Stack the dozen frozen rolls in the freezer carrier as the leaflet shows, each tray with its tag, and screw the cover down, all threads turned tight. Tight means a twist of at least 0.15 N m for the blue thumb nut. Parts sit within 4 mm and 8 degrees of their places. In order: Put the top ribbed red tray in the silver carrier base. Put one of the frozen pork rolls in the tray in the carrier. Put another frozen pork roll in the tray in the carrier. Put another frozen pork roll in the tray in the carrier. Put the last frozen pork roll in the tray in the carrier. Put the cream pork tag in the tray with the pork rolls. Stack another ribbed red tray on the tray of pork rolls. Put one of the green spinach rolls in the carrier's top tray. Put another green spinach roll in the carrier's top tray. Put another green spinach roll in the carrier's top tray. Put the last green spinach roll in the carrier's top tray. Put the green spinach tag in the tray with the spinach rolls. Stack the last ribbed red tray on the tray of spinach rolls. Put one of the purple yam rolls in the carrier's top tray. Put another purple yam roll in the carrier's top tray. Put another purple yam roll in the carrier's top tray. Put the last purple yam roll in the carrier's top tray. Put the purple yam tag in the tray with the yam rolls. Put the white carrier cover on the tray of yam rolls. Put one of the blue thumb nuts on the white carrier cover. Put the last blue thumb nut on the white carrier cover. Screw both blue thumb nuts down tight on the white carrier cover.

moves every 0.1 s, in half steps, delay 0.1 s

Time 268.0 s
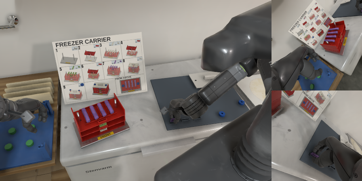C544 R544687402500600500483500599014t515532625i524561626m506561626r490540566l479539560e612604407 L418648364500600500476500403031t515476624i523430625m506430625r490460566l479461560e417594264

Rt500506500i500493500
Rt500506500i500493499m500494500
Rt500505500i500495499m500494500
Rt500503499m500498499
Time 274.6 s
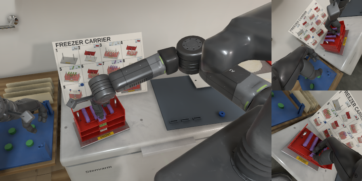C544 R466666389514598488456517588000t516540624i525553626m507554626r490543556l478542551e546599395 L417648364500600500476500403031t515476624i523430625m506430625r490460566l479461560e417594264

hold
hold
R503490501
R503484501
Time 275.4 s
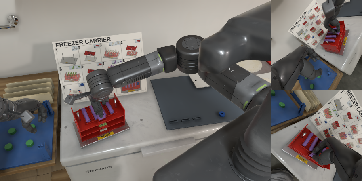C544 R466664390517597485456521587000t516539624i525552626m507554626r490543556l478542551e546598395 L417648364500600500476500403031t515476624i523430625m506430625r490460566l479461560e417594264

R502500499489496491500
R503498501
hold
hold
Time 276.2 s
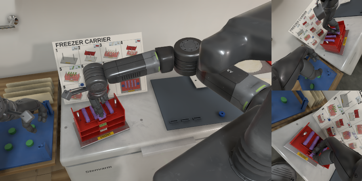C544 R466664390524594476457532585000t516539624i525552626m507554626r490543556l478542551e543600394 L417648364500600500476500403031t515476624i523430625m506430625r490460566l479461560e417594264

R503504501
R504504499
R503502501
R500500500
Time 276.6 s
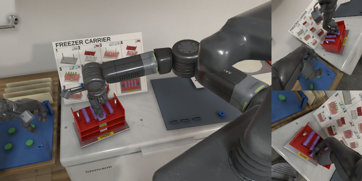C544 R466665390525593474459535585000t516539624i525552626m507554626r490543556l478542551e543601393 L417648364500600500476500403031t515476624i523430625m506430625r490460566l479461560e417594264

R499498498502500503500
R501500497505502504500
R503500498511502509500i496489495
R506498494516502516500e514488510
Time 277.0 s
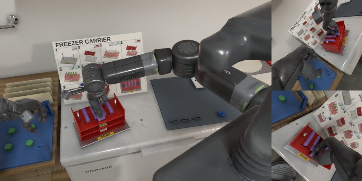C544 R465666390524594475459533585000t516539624i525552626m507554626r490543556l478542551e543601393 L417648364500600500476500403031t515476624i523430625m506430625r490460566l479461560e417594264

R511498491521502524500e520486516
R515500490525504527500
R515504490525502527500
R513506491524502525500
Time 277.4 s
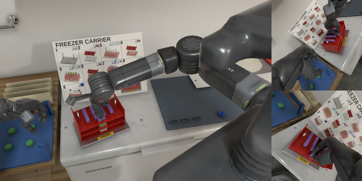C544 R466666389510599488458515589000t516539624i524552626m507554625r490543556l478542551e547599396 L417648364500600500476500403031t515476624i523430625m506430625r490460566l479461560e417593264

R512506492521500520500
R508504494513500513500
hold
hold
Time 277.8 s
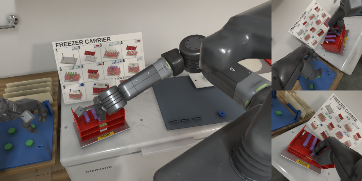C544 R467668388496600502457497590000t516539624i524552626m507554625r490543556l478542551e550599398 L417648364500600500476500403031t515476624i523430625m506430625r490460566l479461560e417594264

hold
Rt502509497i498494498m499496498
Rt500502500i500499500m500499500
R503496498t500499500i500501500m500501500
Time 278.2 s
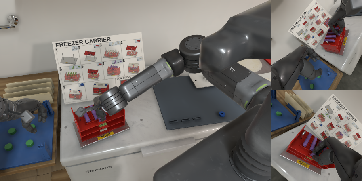C544 R467668388496600502457496590000t516539624i524553626m507554625r490543556l478542551e550599398 L417648364500600500476500403031t515476624i523430625m506430625r490460566l479461560e417594264

Rt500499500i500501500m500502500
Rt500498500i500502500m500502500
Rt500498500i500503500m500503500
Rt500495500i500507500m500505500r500498502l500499502
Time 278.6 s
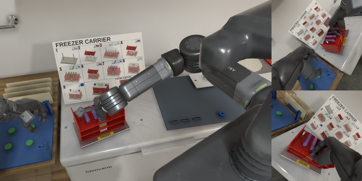C544 R467668388496600502457497590003t515537625i524555626m507556626r490543556l478542551e550599398 L417648364500600500476500403031t515476624i523430625m506430625r490460566l479461560e417594264

Rt500497499i500505499r500499504l500499503
Rr500498507l501497504
Rl501499505
Rm500501500r500500504
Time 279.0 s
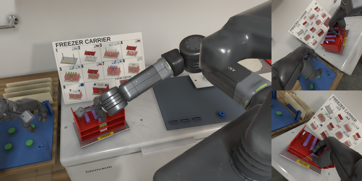C544 R467668388496600502457497590011t515533624i524560625m507559625r490542560l478540554e550599398 L417648364500600500476500403031t515476624i523430625m506430625r490460566l479461560e417594264

Rr500500502l500500503
R502494499r500500502
R502488499m500501500l500500502
R504474499r500500502
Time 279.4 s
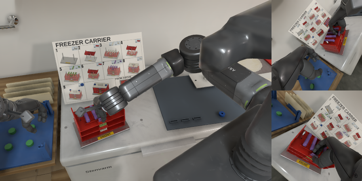C544 R467667388496600502457497590012t515533624i524560625m506560625r490541564l478539558e550599398 L417648364500600500476500403031t515476624i523430625m506430625r490460566l479461560e417594264

R509452503r500499501e511468505
R527444516500502500500r500499501e525460512 Le501498502
R560460537500504500500e554468527
R593486556499506498500e584488540
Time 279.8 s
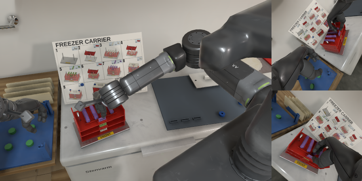C544 R469660389496600502457496590012t515533624i524560625m507561625r490540566l478540559e552594399 L417648364500600500476500403031t515476624i523430625m506430625r490460566l479461560e417593264

R607496566499506498500e602494540
R607506566499506498500e602500533
R604508565500506500500e603498525 Le499508498
R603510564502506499500t500494500i500505500m500505500e604498519
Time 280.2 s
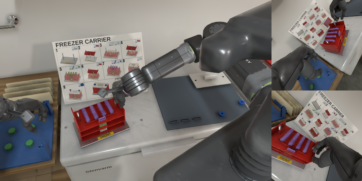C544 R488659401497600502461497592012t515533624i524560625m507561625r490540566l478540559e571592407 L418648364500600500476500403031t515476624i523430625m506430625r490460566l479461560e417593264

R603510564501506497500t500492500i499508500m500508500e607500513
R604508565499508498500e607504505
R605510564499508498500i500504500e613506499
R605508564500506500500e604504490
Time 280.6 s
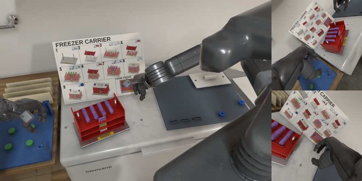C544 R508661414498600502465497594025t515527624i523567625m507567625r490540566l478540559e592592409 L417648364500600500476500403031t515476624i523430625m506430625r490460566l479461560e417594264

R604510565502506499500e605504485
R604510565502506499500e601506478
R604510565501506497500t500500501e598510473
R604510565499506498500e591508468
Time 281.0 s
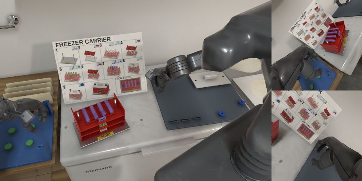C544 R528663427498600503469497595028t515526624i524568625m507569625r490540566l478540559e613593407 L418648364500600500476500403031t515476624i523430625m506430625r490460566l479461560e417594264

R604510565500508500500e585506465
R604510565500508500500
R604506565502506499500
R605510564501506497500
